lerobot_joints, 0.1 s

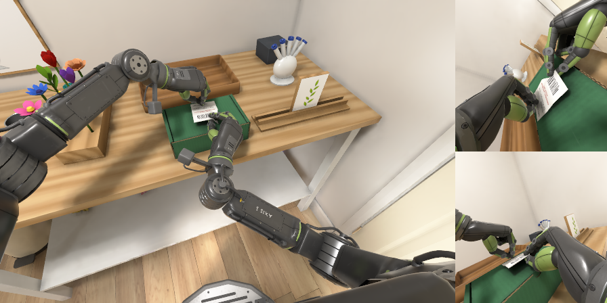R joints 21 11 -50 108 -65 -73 124, 545 -67 893, 94 22 -27, 34 -78 53, 0, tips 15 41 124, 24 50 125, 6 54 125, -10 43 56, -22 41 51. L joints 78 16 -71 63 97 -48 -56, 634 -40 893, 37 -20 -91, -5 97 -24, 0, tips 14 -43 121, 23 -50 125, 5 -51 125, -10 -41 61, -22 -40 54. Torso joints 322. Base. Camera 98 -15 1286, 63 -13 -77, -20 -98 0
{"right_j1.pos": 20.7, "right_j2.pos": 11.2, "right_j3.pos": -50.1, "right_j4.pos": 107.8, "right_j5.pos": -65.0, "right_j6.pos": -72.7, "right_j7.pos": 123.6, "right_grip.pos": 0, "right_thumb_x.pos": 15.0, "right_thumb_y.pos": 40.9, "right_thumb_z.pos": 123.9, "right_index_x.pos": 23.6, "right_index_y.pos": 49.6, "right_index_z.pos": 125.0, "right_middle_x.pos": 6.1, "right_middle_y.pos": 54.5, "right_middle_z.pos": 125.3, "right_ring_x.pos": -10.1, "right_ring_y.pos": 43.2, "right_ring_z.pos": 56.1, "right_little_x.pos": -21.8, "right_little_y.pos": 41.5, "right_little_z.pos": 51.2, "left_j1.pos": 77.7, "left_j2.pos": 16.0, "left_j3.pos": -71.5, "left_j4.pos": 62.5, "left_j5.pos": 97.4, "left_j6.pos": -48.1, "left_j7.pos": -56.5, "left_grip.pos": 0, "left_thumb_x.pos": 13.9, "left_thumb_y.pos": -43.1, "left_thumb_z.pos": 121.2, "left_index_x.pos": 23.5, "left_index_y.pos": -49.5, "left_index_z.pos": 125.2, "left_middle_x.pos": 5.4, "left_middle_y.pos": -50.7, "left_middle_z.pos": 125.2, "left_ring_x.pos": -10.0, "left_ring_y.pos": -40.9, "left_ring_z.pos": 60.6, "left_little_x.pos": -21.8, "left_little_y.pos": -40.2, "left_little_z.pos": 54.4, "t1.pos": 322.1, "forward.pos": 0.0, "left.pos": 0.0, "turn_left.pos": 0.0}

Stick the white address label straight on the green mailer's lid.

{"right_j1.pos": 20.6, "right_j2.pos": 11.2, "right_j3.pos": -50.2, "right_j4.pos": 107.8, "right_j5.pos": -64.9, "right_j6.pos": -72.7, "right_j7.pos": 123.6, "right_grip.pos": 0, "right_thumb_x.pos": 17.3, "right_thumb_y.pos": 46.0, "right_thumb_z.pos": 122.4, "right_index_x.pos": 21.9, "right_index_y.pos": 45.9, "right_index_z.pos": 123.2, "right_middle_x.pos": 6.1, "right_middle_y.pos": 50.3, "right_middle_z.pos": 123.3, "right_ring_x.pos": -10.3, "right_ring_y.pos": 43.5, "right_ring_z.pos": 55.7, "right_little_x.pos": -21.0, "right_little_y.pos": 40.6, "right_little_z.pos": 52.0, "left_j1.pos": 76.7, "left_j2.pos": 15.9, "left_j3.pos": -71.4, "left_j4.pos": 62.3, "left_j5.pos": 97.2, "left_j6.pos": -47.6, "left_j7.pos": -57.2, "left_grip.pos": 0, "left_thumb_x.pos": 14.3, "left_thumb_y.pos": -43.9, "left_thumb_z.pos": 121.2, "left_index_x.pos": 23.4, "left_index_y.pos": -48.4, "left_index_z.pos": 125.5, "left_middle_x.pos": 5.5, "left_middle_y.pos": -50.0, "left_middle_z.pos": 125.3, "left_ring_x.pos": -10.0, "left_ring_y.pos": -40.8, "left_ring_z.pos": 60.7, "left_little_x.pos": -21.3, "left_little_y.pos": -40.3, "left_little_z.pos": 54.2, "t1.pos": 322.1, "forward.pos": 0.3, "left.pos": -0.2, "turn_left.pos": 0.0}
